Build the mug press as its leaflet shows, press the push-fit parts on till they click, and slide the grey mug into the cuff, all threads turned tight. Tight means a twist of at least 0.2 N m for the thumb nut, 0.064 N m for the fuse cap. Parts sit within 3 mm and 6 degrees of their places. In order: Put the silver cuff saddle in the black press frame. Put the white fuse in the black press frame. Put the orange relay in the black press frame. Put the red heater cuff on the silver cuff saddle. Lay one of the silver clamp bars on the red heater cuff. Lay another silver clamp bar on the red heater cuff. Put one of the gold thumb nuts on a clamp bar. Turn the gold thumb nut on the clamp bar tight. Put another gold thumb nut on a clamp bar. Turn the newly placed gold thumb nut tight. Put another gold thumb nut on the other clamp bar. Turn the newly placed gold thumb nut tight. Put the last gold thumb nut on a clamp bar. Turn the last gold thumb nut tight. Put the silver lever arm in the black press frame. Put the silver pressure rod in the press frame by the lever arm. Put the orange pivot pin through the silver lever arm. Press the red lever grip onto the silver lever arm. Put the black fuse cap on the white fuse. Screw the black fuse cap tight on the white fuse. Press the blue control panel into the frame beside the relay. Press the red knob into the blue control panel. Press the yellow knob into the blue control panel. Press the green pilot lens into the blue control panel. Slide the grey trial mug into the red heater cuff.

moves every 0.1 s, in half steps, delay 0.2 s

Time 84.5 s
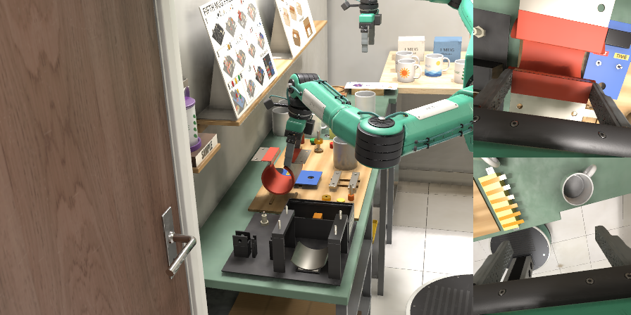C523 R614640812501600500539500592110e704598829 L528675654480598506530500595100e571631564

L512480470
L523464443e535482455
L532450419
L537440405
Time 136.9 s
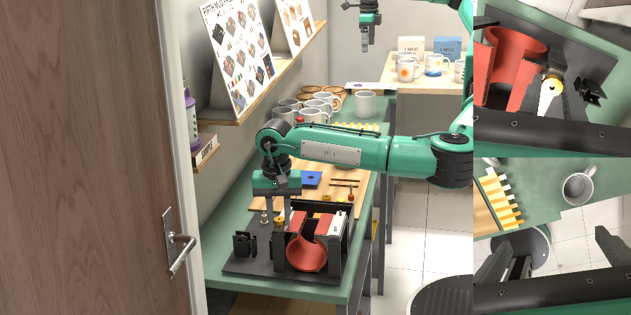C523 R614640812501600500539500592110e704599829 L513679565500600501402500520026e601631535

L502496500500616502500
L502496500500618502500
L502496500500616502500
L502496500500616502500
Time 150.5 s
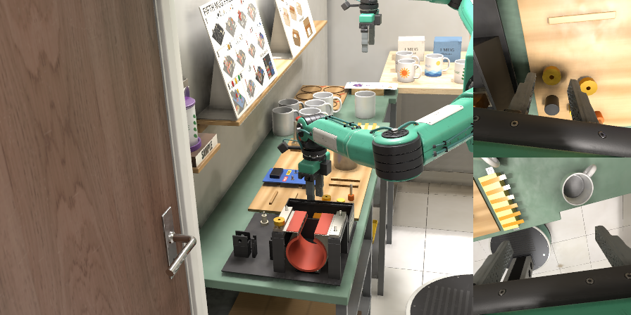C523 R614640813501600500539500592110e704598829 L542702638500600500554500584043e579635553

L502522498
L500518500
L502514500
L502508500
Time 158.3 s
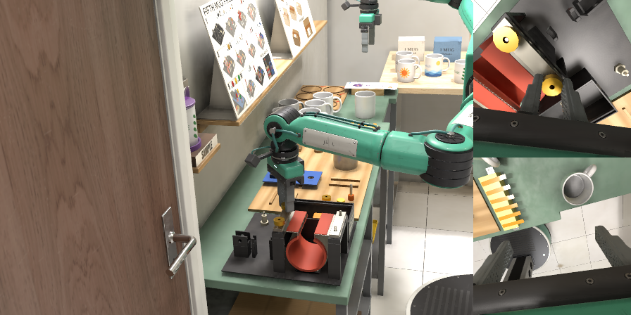C523 R614640812501600500539500592110e704598829 L518678583499600500473500596025e599631536

L502502500502612500500e496496500
L502502500500612500500
L502502500500614500500
L502502500500612500500
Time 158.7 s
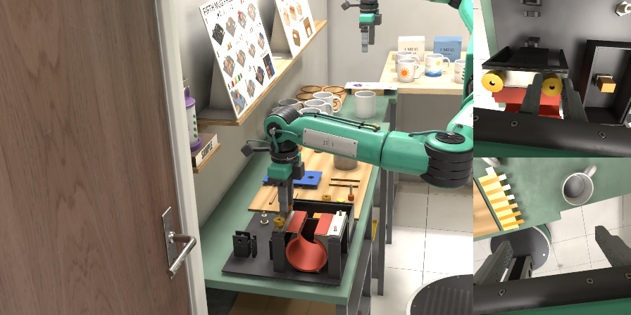C523 R614640812501600500539500592110e704598829 L518678583499600501550499586025e599631536

L502502500500612500500
L502502500500614500500
L502502500500612500500
L502502500500612500500
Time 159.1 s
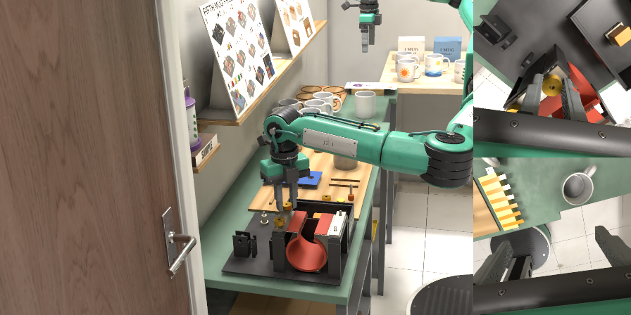C523 R614640812501600500539500592110e704597829 L518678583500600501597500524025e599631536

Re496500499 L502502500500614500500e496494502
L502502500500614500500
L502500500500612500500
L502500500500612500500
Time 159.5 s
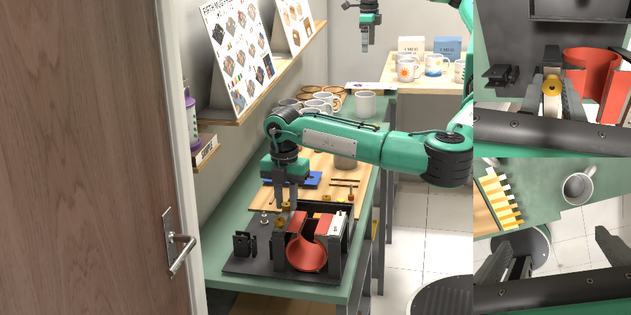C523 R614640812501600500539500592110e704597829 L518678583500600501585500447025e599631536

L502500500500612500500
L502500500500612500500
L502500500500612500500
L502500500500606500510
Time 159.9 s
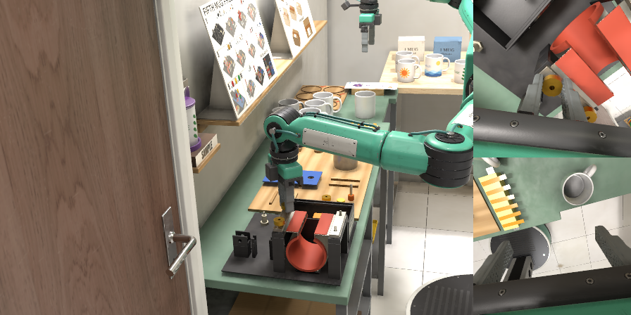C523 R614640812501600500539500592110e704598829 L518678583500600500521500402024e599631536

L502500500500568500500
L502500500500528500500
hold
L502498500500492500500
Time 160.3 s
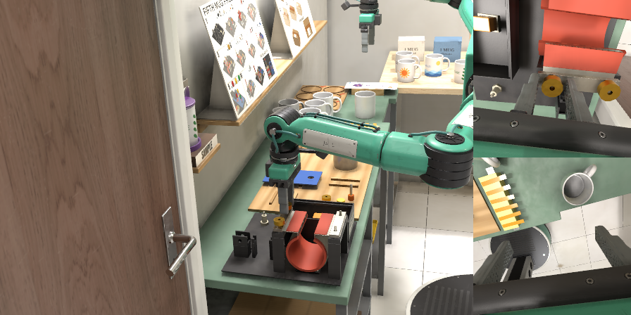C523 R614640812501600500539500592110e704598829 L518678583500600500462500407034e599632536

L502498500500452500500
L502498500500410500500e496496500
L502498500500388500500
L502496500500384500500
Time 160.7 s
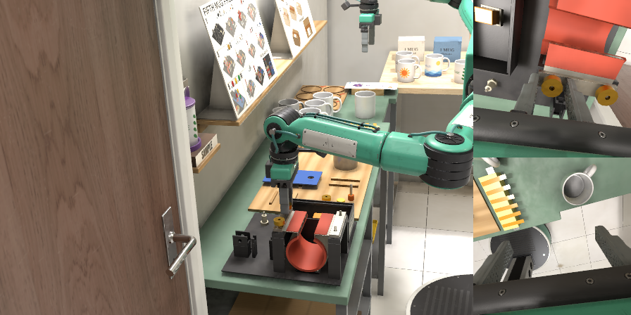C523 R614640812501600500539500592110e704598829 L518678583500600500482500402034e599632536

L502498502500384500500
L502498502500384500500
L502498502500382500500
L502498500498382500500
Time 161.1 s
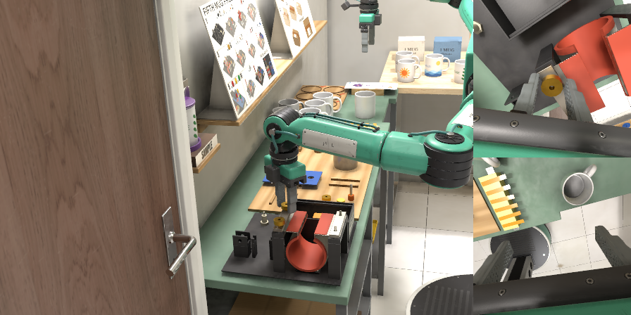C523 R614640812501600500539500592110e704597829 L518678583500600501561501420034e599631536

Re496498499 L502498500498384500500e498494502
L502498500500384500500
L502496500500382502500
L504498500500382500500
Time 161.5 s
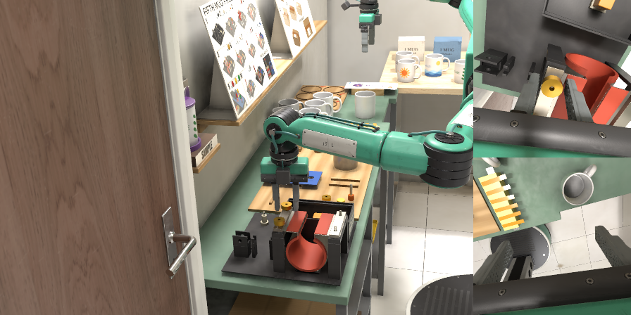C523 R614640812501600500539500592110e704597829 L518679583500600501600500492034e599631536

L502498500500384500500
L502498500500384500500
L502498500500384500500
L502498500500384500500
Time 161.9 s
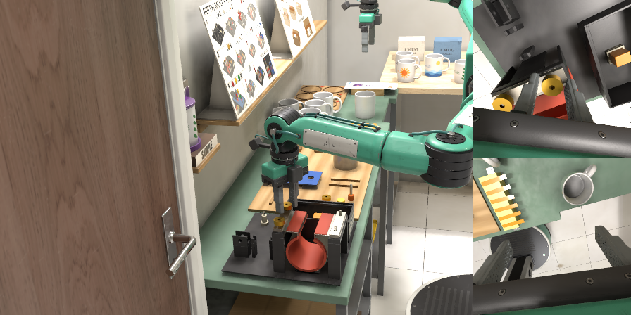C523 R614640812501600500539500592110e704597829 L518678583499600501572500569034e600631536

L502498500500384500500
Re496500499 L502498502500384500500e496494502
L502498500500384500500
L502496500500384500500
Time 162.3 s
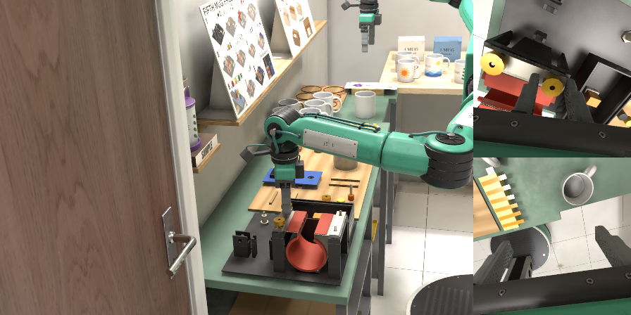C523 R614640812501600500539500592110e704597829 L518678583499600501498499600034e599632536

L504498500500384500500
L502498500500382500500
L502498500500382500500
L502498502500384500500
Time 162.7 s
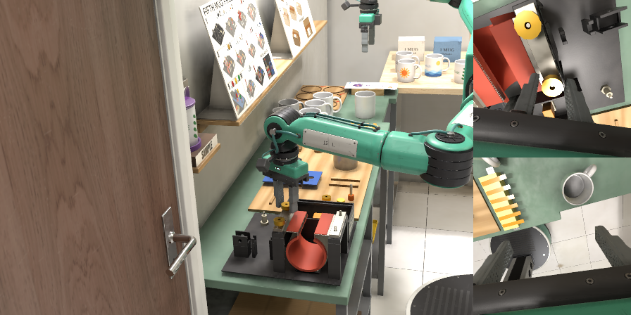C523 R614640812501600500539500592110e704597829 L518678583500600500424499565034e599631536

L502498502500384500500
L502498500500392500500
L502498500498430500500
hold
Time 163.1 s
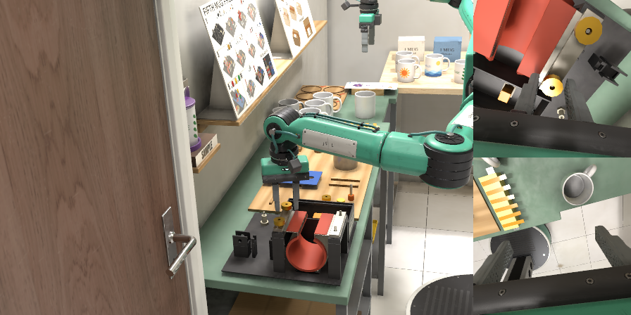C523 R614640812501600500539500592110e704597829 L518678583500600501401500487034e599632536

L502498502500496502500
L502498500500500502466
hold
hold
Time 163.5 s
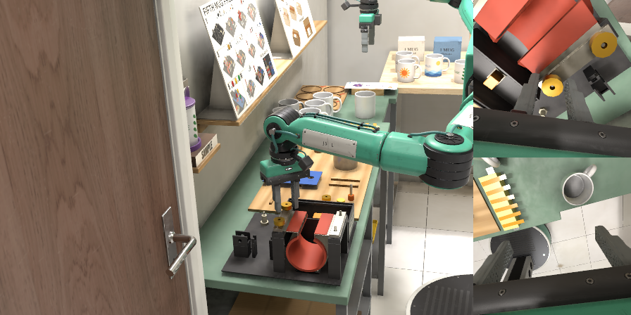C523 R614640812501600500539500592110e704597829 L518678583500600500406500467034e599632536

hold
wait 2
L502498500500546500500e496494500
Re496506502 L502498500500594500500
L502498500500616500500
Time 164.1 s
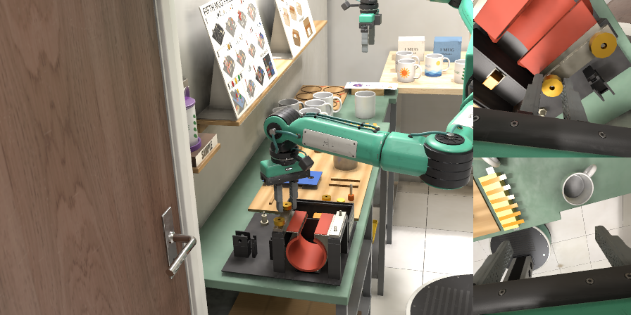C523 R614640812501600500539500592110e704597829 L518678583499600500405500469025e599632536

L502498500500616500500
Re496496499 L502498500500616500500e496494502
L502496500500616500500
L502496500500616498500
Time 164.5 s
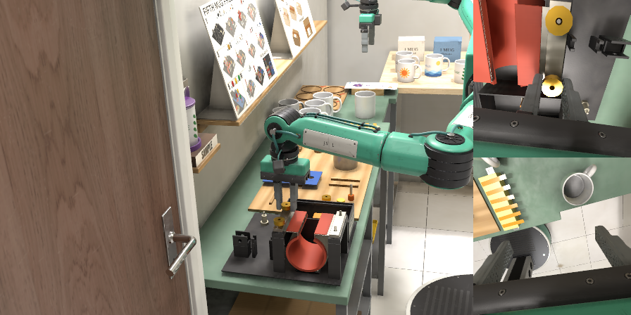C523 R614640812501600500539500592110e704598829 L518678583499600500412499548025e599632536

L502496500500616498500
L502496500500616500500
L502496500500618500500
L502496500500616500500
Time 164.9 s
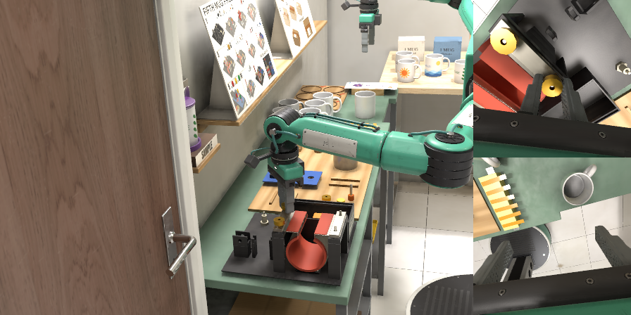C523 R614640812501600500539500592110e704598829 L518678583500600500477499597025e599631536

L502496500500616500500
L502496500500616500500e498496500
L502496500502618500500
L502496500502616500500
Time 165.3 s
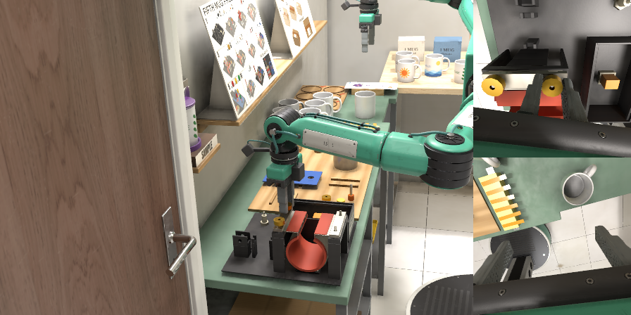C523 R614640812501600500539500592110e704598829 L518679583499600500557500582025e599632536

L502496500500616500500
L502496500500618500500
L502496500500618500500
L502496500500616500500
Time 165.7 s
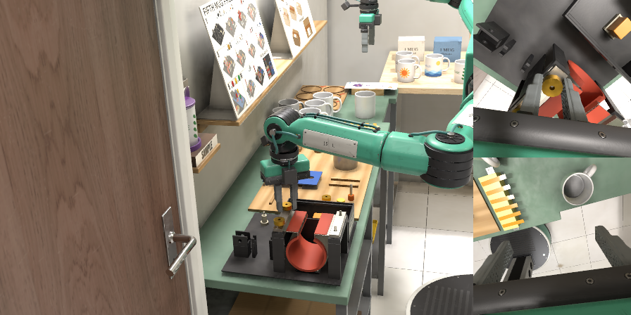C523 R614640812501600500539500592110e704597829 L518679583500600501599500513025e599631536

Re496498499 L502496500500616500500e496494502
L502496500500616500500
L502496500500616500500
L502496500500616500500
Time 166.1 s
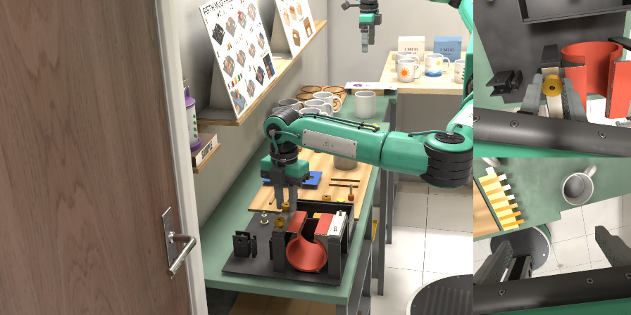C523 R614640812501600500539500592110e704597829 L518679583500600501576501435025e599631536

L502496500500616500500
L502496500500616500500
L502496500500610500510
L502496500500570500509
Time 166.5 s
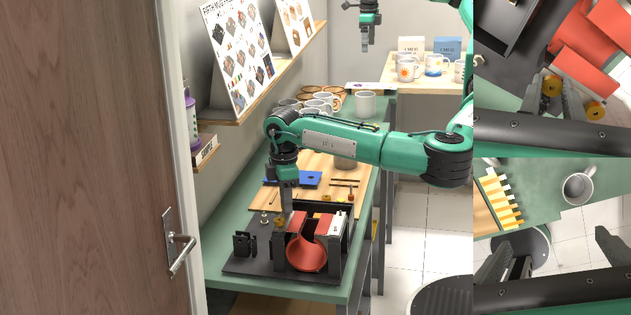C523 R614640812501600500539500592110e704597829 L518679583500600500503500400025e599631536

L502498500500528500500
L502498500
L502498502500492500500
L504498501500452500500
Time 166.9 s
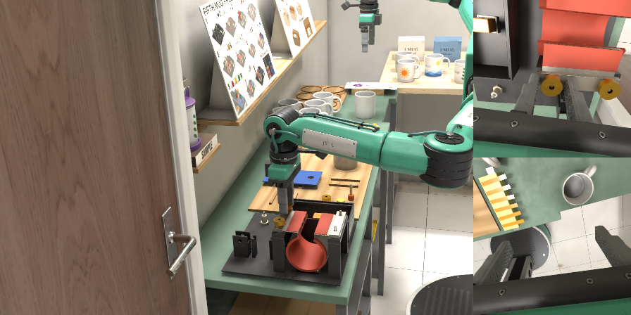C523 R614640812501600500539500592110e704597829 L518678582500600500462500408034e599631536

L504498500500412500500
Re496500499 L502498500500388500500e498494500
L502498500500384502500
L502496500500384502500
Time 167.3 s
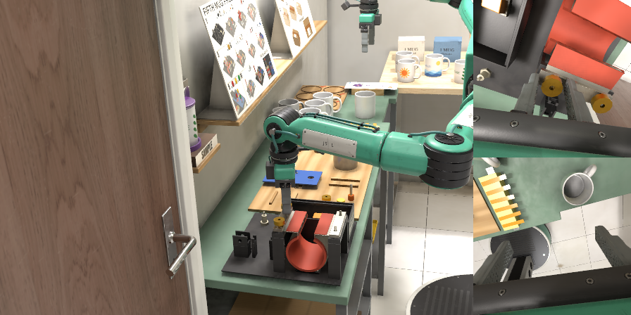C523 R614640812501600500539500592110e704597829 L519678582500600500503500400034e599632536

L504498500500384500500
L502498500500384500500
L502498502500384500500
L502498502500384500500
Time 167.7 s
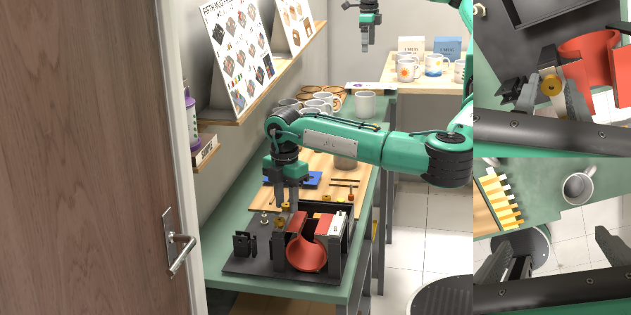C523 R614640812501600500539500592110e704597829 L519678582500600501576501435034e599631536

L502498500500384500500
L502498500500382500500
L502498500500382500500e496496500
L502498500500384500500
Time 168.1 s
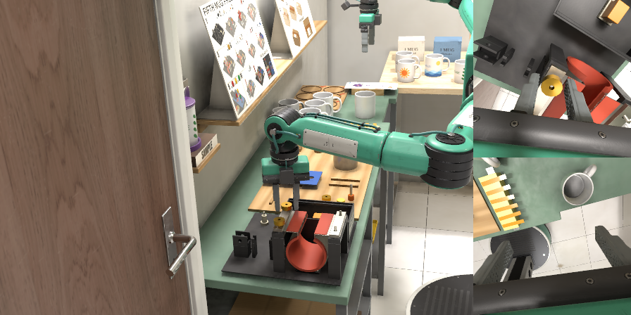C523 R614640812501600500539500592110e704597829 L518678583499600501599501513034e599632536

L502496500500384500500
L502498500500382500500
L502498500500384500500
L502498500500384500500
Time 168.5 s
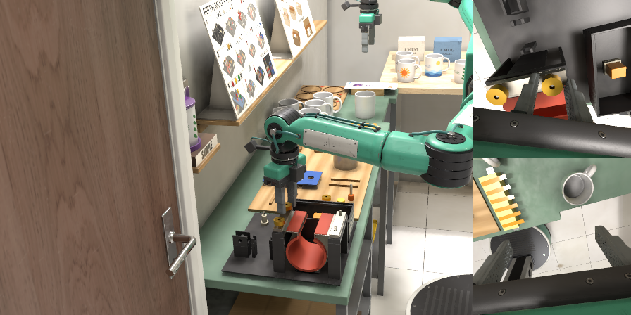C523 R614640812501600500539500592110e704597829 L518678583499600501556500583034e600631536

L502498500500384500500
Re496498499 L502498502500384500500e496494502
L502498500500382500500
L502496500500382500500
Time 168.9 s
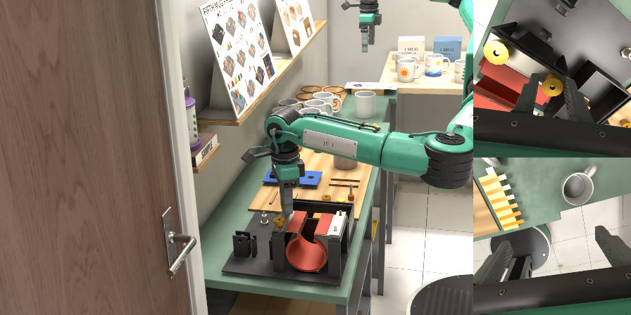C523 R614640812501600500539500592110e704597829 L518678582499600500477499597034e599632536

L502498500500384500500
L502498502500384500500
L502498500500384500500
L502498500500382500500
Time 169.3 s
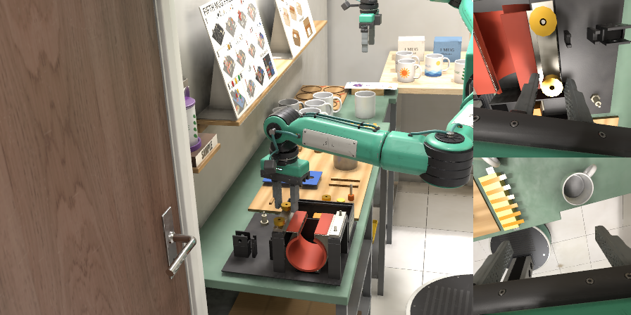C523 R614640812501600500539500592110e704597829 L518678583500600500412500548034e599631536

L502498500498392500500
L504498501498430500500
L502498502500472502500
L502496500
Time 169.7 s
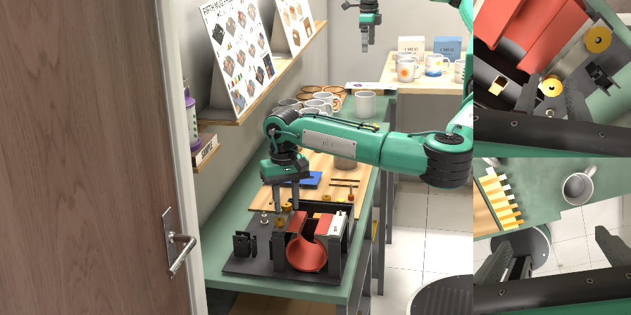C523 R614640812501600500539500592110e704597829 L518678583500600500404500472034e599632536

L502496498500500500466
hold
hold
hold
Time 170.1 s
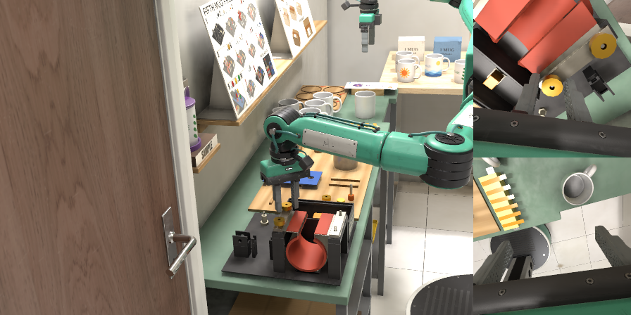C523 R614640812501600500539500592110e704597829 L518678582500600500406500466027e599632536

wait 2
L502498502500548500504
Re496502500 L502498502500594500500e498494502
L502498502500616500500
L502498502500616500500
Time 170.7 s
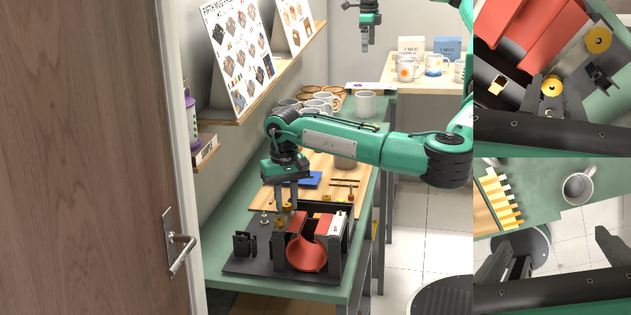C523 R614640812501600500539500592110e704597829 L518678582500600500401500487026e599632536

L502498502502616500500
L502498502502618500500
L504498501500618500500
L504498501500616500500
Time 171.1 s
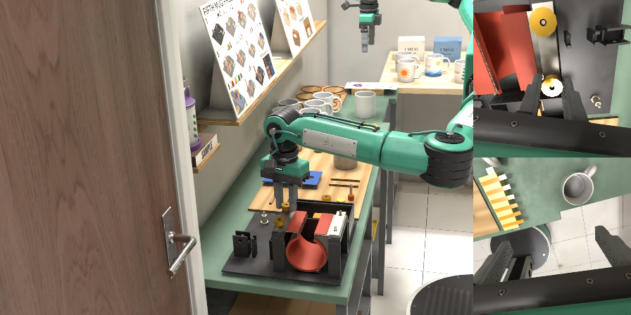C523 R614640812501600500539500592110e704597829 L518678582500600500424499565026e599631536

L504498501500616500500
Re496502500 L504498501500616500500e496494502
L504498500500616498500
L504498500500616498500
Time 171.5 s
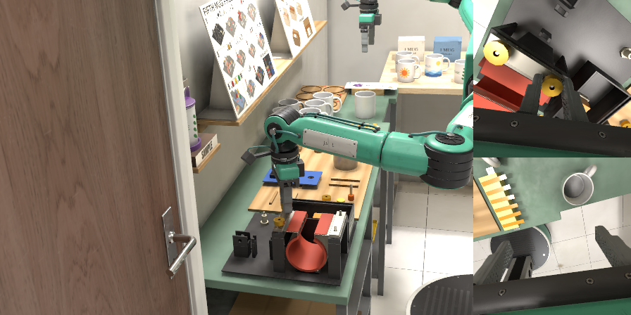C523 R614640812501600500539500592110e704597829 L518678583499600500498500600026e599632536

L504498500500616500500
L504498500500616500500
L504498500500616500500
L504498500500618498500
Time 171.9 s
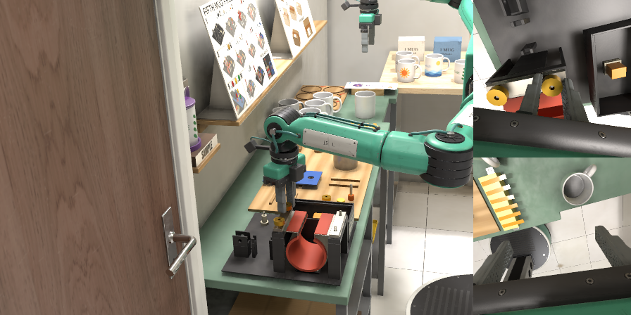C523 R614640812501600500539500592110e704598829 L518678583499600501573500569026e599631536

L502498500500616498500
L502498500500616500500
L502498500500618500500e496496500
L502498500500616500500
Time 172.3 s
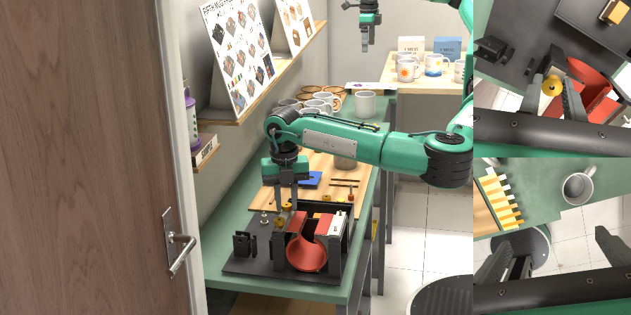C523 R614640812501600500539500592110e704598829 L518678583500600501600500492026e599631536

L502498500500616500500
L502498500500616500500
L502498500500618500500
L502498500500616500500
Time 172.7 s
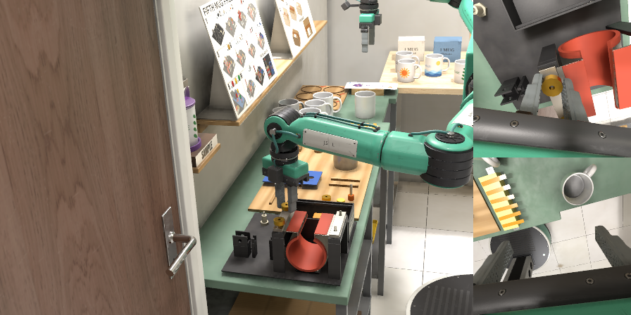C523 R614640812501600500539500592110e704597829 L518678583500600500561501421026e599631536

L502498500500616498500
L502498500500608498510
L502498500500572500508
Re496500499 Le498494502
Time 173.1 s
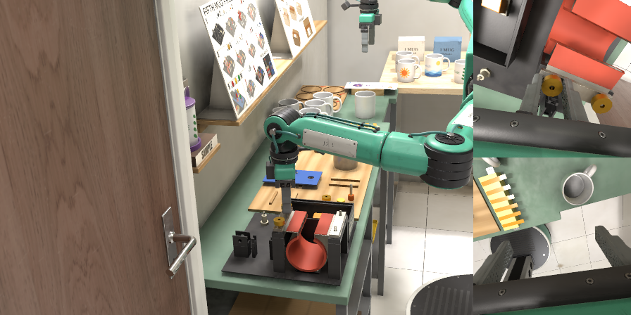C523 R614640812501600500539500592110e704597829 L519678583500600500483500402026e599632536

hold
L502496500500492500500
L502498500500454500500
L502498500500410500500
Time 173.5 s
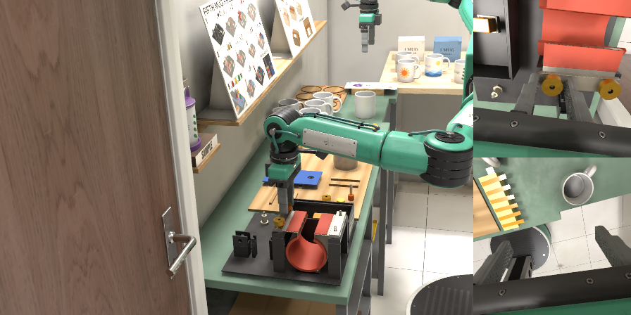C523 R614640812501600500539500592110e704597829 L518678583500600500462500407034e599631536

L502498500500388500500
L502498502500384500500
L502498502500384500500
L502498500500382500500
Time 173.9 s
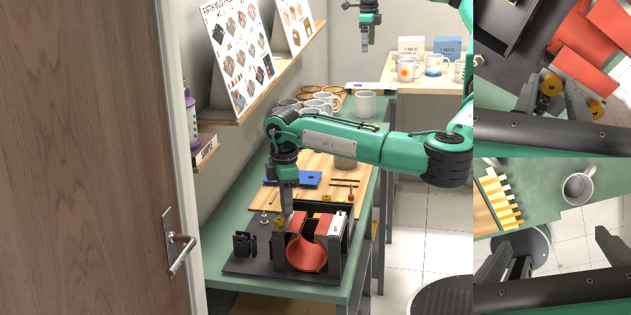C523 R614640812501600500539500592110e704597829 L518678582500600501523501403034e599631536

L502498500500382500500
Re496502500 L502496500498384500500e498494502
L502496500498384500500
L502496500500384500500
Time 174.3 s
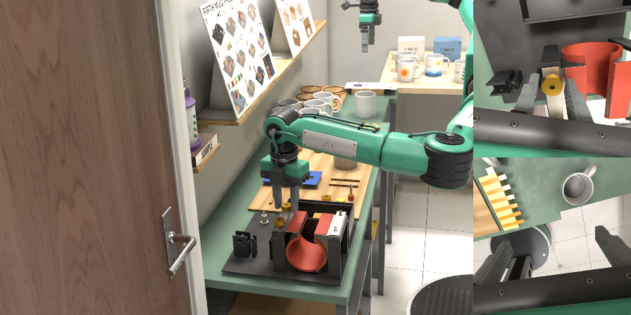C523 R614640812501600500539500592110e704597829 L518679583500600501588501453034e599632536

L504500500500384500500
L502498500500384500500
L502498502500384500500
L502498502500382500500
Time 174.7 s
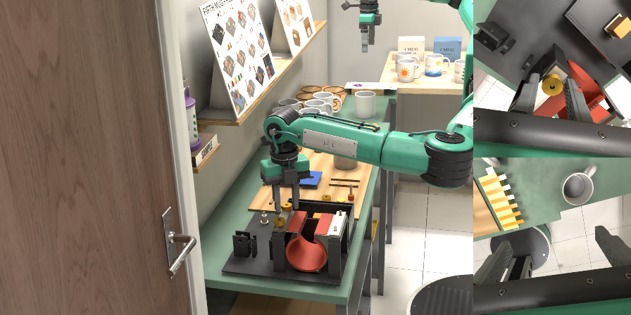C523 R614640812501600500539500592110e704598829 L518678582500600501594500533034e599631536

L502498500500382500500
L502498500500384500500e496496500
L502498500498384500500
L502498500498384500500
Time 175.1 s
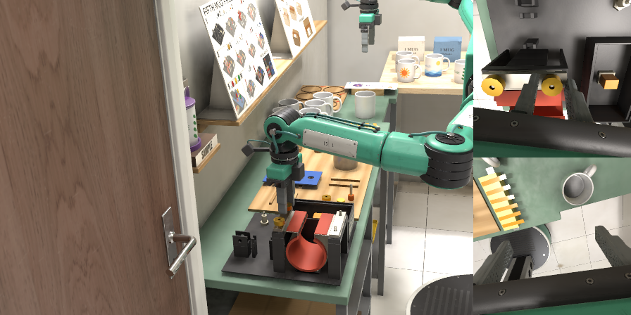C523 R614640812501600500539500592110e704598829 L518678583499600501538499592034e599632536

L502498500500384500500
L502496500500384502500
L502498500500382500500
L504498500500382500500
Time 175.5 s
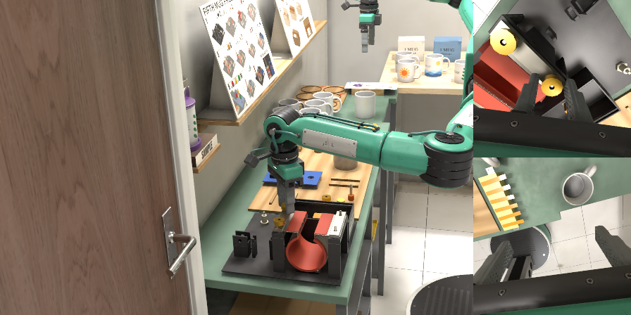C523 R614640812501600500539500592110e704597829 L518678583500600500457499590034e599631536

Re496498499 L502498500500384500500e498494502
L502498500500384502500
L502496500500384502500
L504498501500392500500
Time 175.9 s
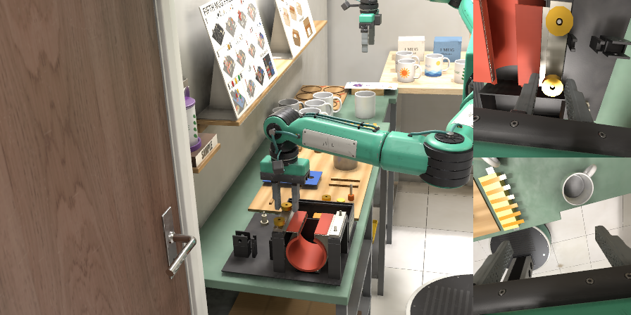C523 R614640812501600500539500592110e704597829 L518678582500600500404500529034e599631536

L502498502500430500500
L502498500500472500500
L502498500
L502498500500500500493
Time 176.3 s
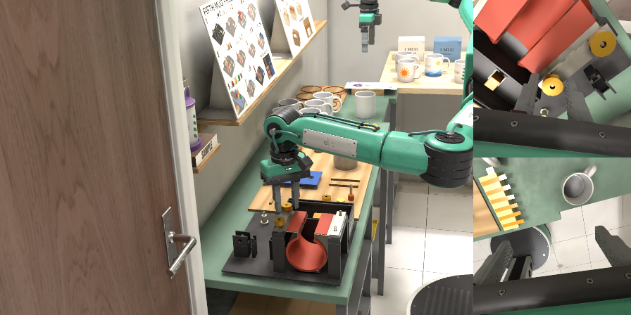C523 R614640812501600500539500592110e704597829 L518678583500600500405500467034e599631536

hold
hold
L502498500500500500493
hold
